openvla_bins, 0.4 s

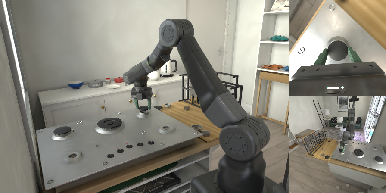R -7 61 1225, 11 85 52, 96 5 -27, 62. Base. Camera 519, -4 -95 -30

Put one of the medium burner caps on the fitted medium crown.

129 139 132 129 128 128 118 128 128 128
